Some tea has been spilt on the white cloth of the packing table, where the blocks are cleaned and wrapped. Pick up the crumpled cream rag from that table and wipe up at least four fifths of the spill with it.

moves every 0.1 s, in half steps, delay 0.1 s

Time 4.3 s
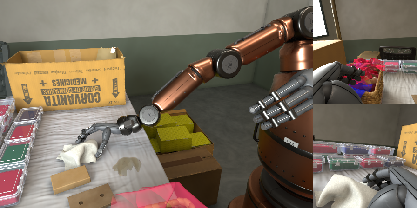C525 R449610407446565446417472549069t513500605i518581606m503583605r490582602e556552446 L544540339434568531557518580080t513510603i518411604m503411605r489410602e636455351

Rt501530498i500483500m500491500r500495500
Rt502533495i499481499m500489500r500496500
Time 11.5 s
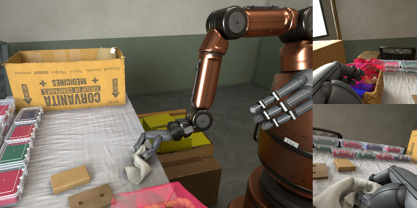C525 R490611395457568441410472534000t515542601i518553607m503544604r490540602e554520440 L545540339434568531557518580080t513510603i518411604m503411605r489410602e636455351

R448502531498510500500
R441502512498506500500
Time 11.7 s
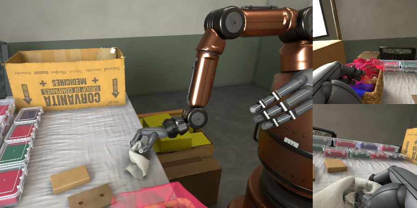C525 R487611399455568442411473537000t515542601i518553607m503544604r490538601e553520443 L545540339434568531557519580080t513510603i518411604m503411605r489410602e636455351

R447502485
R461502462498498502500
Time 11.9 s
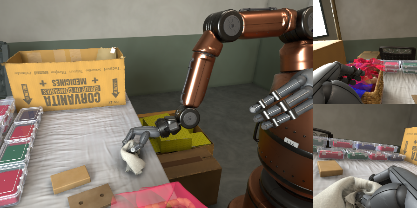C525 R479611400454568443412473539000t515542601i518553607m503544604r490538600e552523444 L545540339434568531557519580080t513510603i518411604m503411605r489410602e636455351

R489502445498492502500
R515502445500490500500
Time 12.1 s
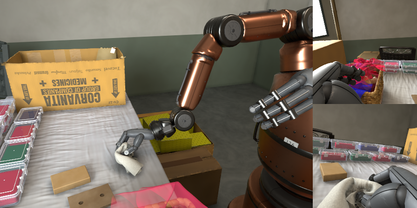C525 R476611395454567442412472538000t515542601i518553607m503544604r490539601e553526442 L545540339434568531557519580080t513510603i518411604m503411605r489410602e636455351

R539502457500490498500
R553504479500492498500
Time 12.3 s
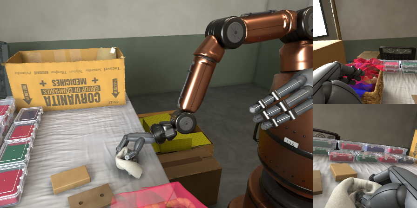C525 R478611390456567440410472535000t515542601i518553607m503544604r489541602e554527440 L544540339434568531557518580080t513510603i518411604m503411605r489410602e636455351

R554504507502498498500
R542504533502502498500
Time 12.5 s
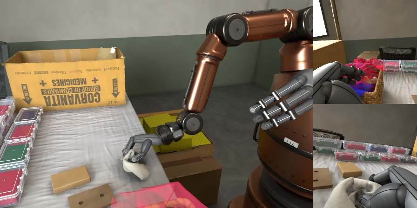C525 R484611388458567439410472532000t515542601i518553607m503544604r489543603e554525439 L545540339434568531557519580080t513510603i518411604m503411605r489410602e636455351

R512504549500506498500
R482504550500510498500
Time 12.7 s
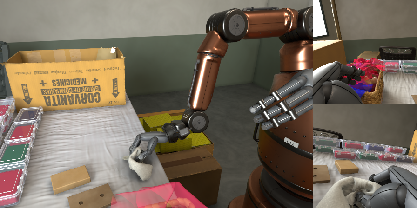C525 R488611392457568440410472533000t515542601i518553607m503544604r490542602e554522440 L545540339434568531557518580080t513510603i518411604m503411605r489410602e636455351

R460504529500508500500
R452502502
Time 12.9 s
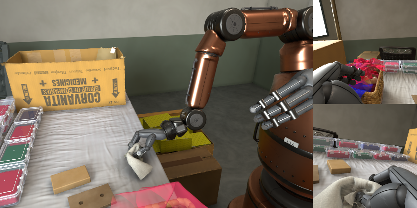C525 R485611397455568442411473537000t515542601i518553607m503544604r490539601e553522442 L545540339434568531557519580080t513510603i518411604m503411605r489410602e636455351

R473502474498498500500
R499496458498494500500
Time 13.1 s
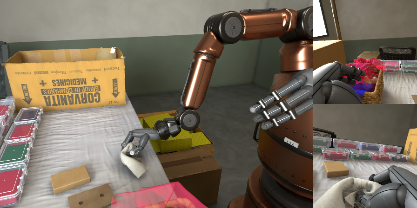C525 R480611396455568442411472537000t515542601i518553607m503544604r490538601e553524442 L545540339434568531557519580080t513510603i518411604m503411605r489410602e636455351

R507472468
R497442494
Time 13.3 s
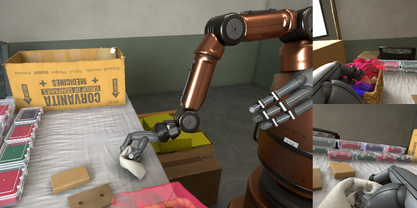C525 R480611391456567440410473535000t515542601i518553607m503544604r490541602e553525441 L544540339434568531557518580080t513510603i518411604m503411605r489410602e636455351

R480422514500504500500t501517491i498476491m501495498
R461424523500506500500t500510496i499481494m500498499
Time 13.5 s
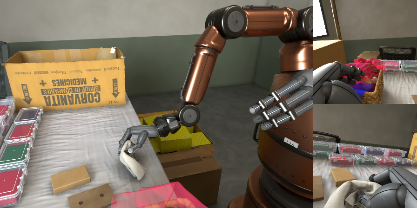C525 R479603392456567440411473535000t515542601i518553607m503544604r489541602e554520441 L544540339434568531557518580080t513510603i518411604m503411605r489410602e636455351

R435450533498510502500t499507497i498483494
R414484543498512502500m500498499r500499500
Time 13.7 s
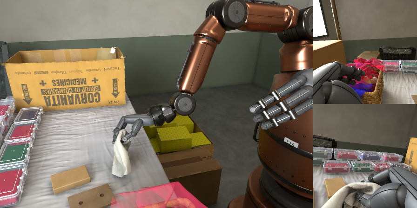C525 R474595394454567442412472538000t516541602i520552607m503544604r489541602e554514443 L545540339434568531557519580080t513510603i518411604m503411605r489410602e636455351

R408506546498512502500i497483494
R416518542498512502500t499510496i498482494m501497499
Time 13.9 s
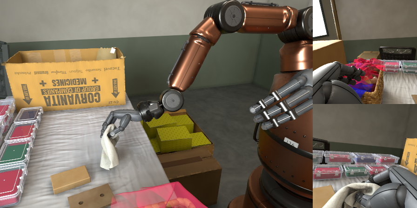C525 R464595399451566443414472542000t515541601i518553607m503544604r489541602e553516445 L544540339434568531557518580080t513510603i518411604m503411605r489410602e636455351

R436538531498510502500t500513493i498480492m501496498
R453558524t500517491i498478491
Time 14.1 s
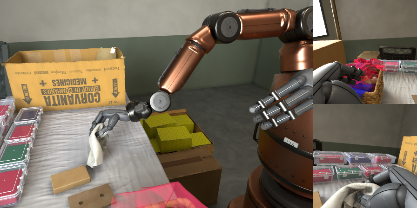C525 R455598403448566445416472546000t515541602i519553607m503543604r489540602e552524446 L544540339434568531557518580080t513510603i518411604m503411605r489410602e636455351

R466560518500504500500t501520489i498476490m500494497
R476546512498504500500t501517491i500478491m500496497
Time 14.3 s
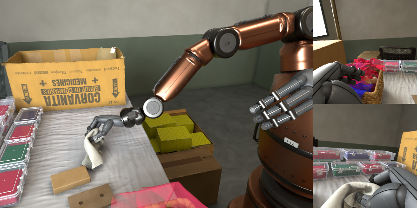C525 R451605406448566446416472547000t515541602i515553607m504543604r489540602e552535446 L544540339434568531557518580080t513510603i518411604m503411605r489410602e636455351

R488522504t500516492i503478492m500496498
R498506502500502502500t499509496i503482494m501499499 L502498500
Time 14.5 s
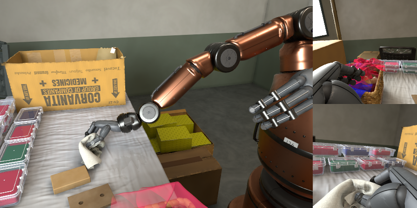C525 R449609407447565446417472548000t515541602i513553607m503543604r489540602e555547446 L544540339434568531557518580080t513510603i518411604m503411605r489410602e636455351

hold
R500498500
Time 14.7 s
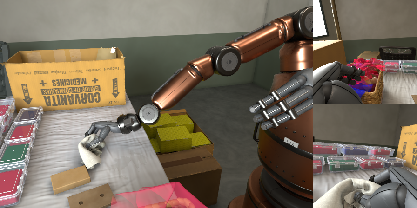C525 R449609407446565446417472549000t517540602i518553607m503542604r489540602e556550446 L545540339434568531557519580080t513510603i518411604m503411605r489410602e636455351

hold
Ri498483494
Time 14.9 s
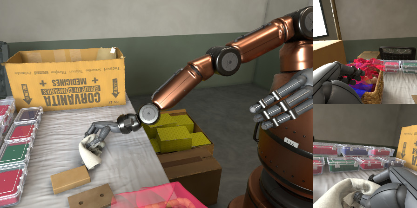C525 R448609407446565446417472549000t517540602i519552607m504543604r489540602e556550446 L545540339434568531557518580080t513510603i518411604m503411605r489410602e636455351

hold
Rt498509496i498484494r500501500
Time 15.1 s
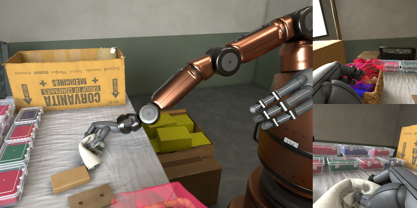C525 R448609407446565446417472549000t517540602i518552607m504543604r489540602e556550446 L545540339434568531557518580080t513510603i518411604m503411605r489410602e636455351

Rt497498500i499494498m500508502r499510502
Rt496476504i500513500m499523503r499523503
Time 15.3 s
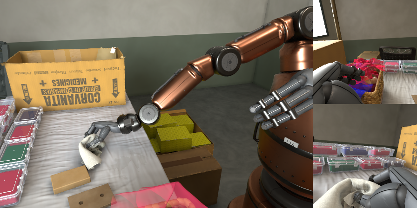C525 R448609407446565446417472549000t516540602i518552607m504543604r489540602e556550446 L545540339434568531557518580080t513510603i518411604m503411605r489410602e636455351

Rt496460502i500522499m500532502r498537500
Rt498461501i500529499r500529499
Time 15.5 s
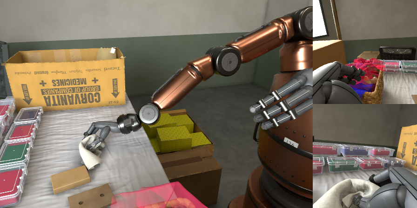C525 R448609407446565446417472549014t514529605i518556607m503556606r488554605e556550446 L545540339434568531557518580080t513510603i518411604m503411605r489410602e636455351

Rt499475499m500516499r502517498
Rt500490499m500510499r502509498
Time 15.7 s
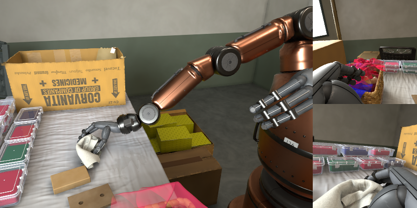C525 R448609407446565446417472549058t513503605i518575606m503573606r488575603e556550446 L545540339434568531557518580080t513510603i518411604m503411605r489410602e636455351

Ri500503499
hold
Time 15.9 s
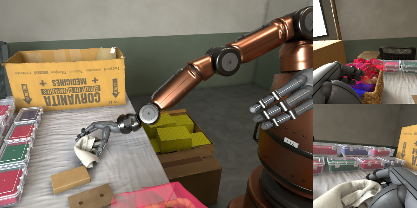C525 R448609407446565446417472549069t512498605i518581606m503578606r490579603e556550446 L545540339434568531557518580080t513510603i518411604m503411605r489410602e636455351

hold
hold
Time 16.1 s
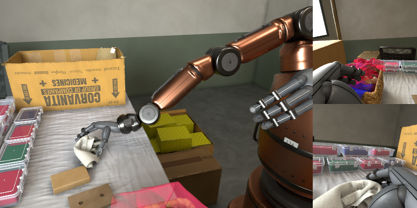C525 R448609407446565446417472549070t513498605i518581605m503580606r490581602e556550446 L545540339434568531557518580080t513510603i518411604m503411605r489410602e636455351

R500498500
R500496502
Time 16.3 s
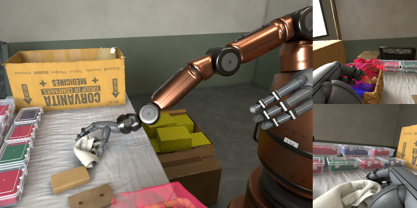C525 R448609407446565446417472549070t513498605i518581605m503581606r490581602e556550446 L545540339434568531557518580080t513510603i518411604m503411605r489410602e636455351

R505484505
R510470509
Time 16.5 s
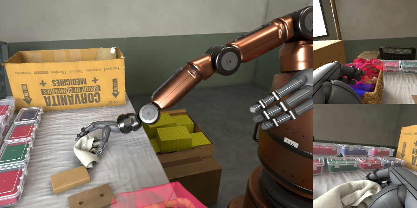C525 R449609407446565446417472549070t513498605i518581605m503581606r490581602e555549446 L545540339434568531557518580080t513510603i518411604m503411605r489410602e636455351

R514452514
R519442517
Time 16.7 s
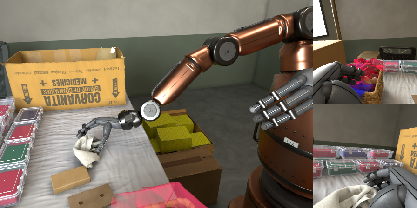C525 R450605408446565446418471549070t513498605i518581605m503581606r490581602e553542447 L544540339434568531557518580080t513510603i518411604m503411605r489410602e636455351

R527436514e491396508 Le500500500
R534434510
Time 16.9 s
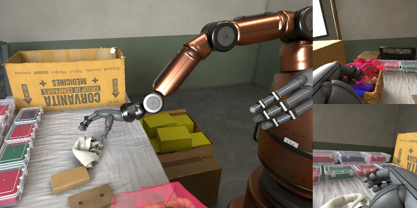C525 R452598410446565446418471549070t513498605i518581605m503581606r490581602e551531448 L544540339434568531557518580080t513510603i518411604m503411605r489410602e636455351

R540434509502500498500
R542440507
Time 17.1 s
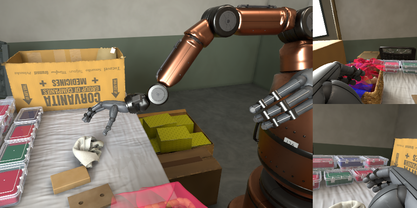C525 R455593411446565446418471549070t513498605i518581605m503581606r490581602e551520449 L545540339434568531557518580080t513510603i518411604m503411605r489410602e636455351

R535452504502500498500
R523468504502500498500
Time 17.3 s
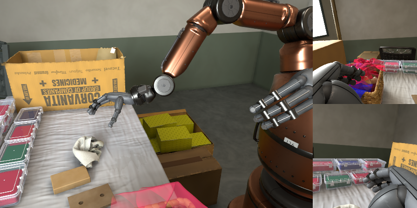C525 R459586412446565447417472549070t513498605i518581605m503581606r490581602e552510450 L545540339434568531557518580080t513510603i518411604m503411605r489410602e636455351

R511484502
hold
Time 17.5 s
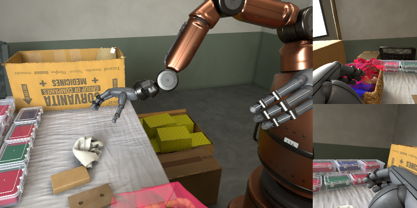C525 R462582412447566447417472548070t513498605i518581605m503581606r490581602e553505450 L545540339434568531557518580080t513510603i518411604m503411605r489410602e636455351

hold
hold
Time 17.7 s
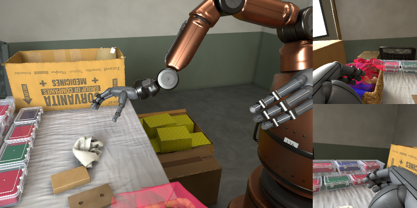C525 R462582412447566447417472548070t513498605i518581605m503581606r490581602e553504451 L545540339434568531557518580080t513510603i518411604m503411605r489410602e636455351

R502500500
hold
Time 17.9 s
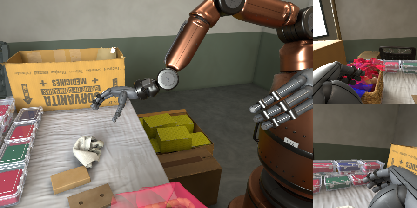C525 R462582412447566447417472548070t513498605i518581605m503581606r490581602e553504451 L545540339434568531557518580080t513510603i518411604m503411605r489410602e636455351

hold
hold
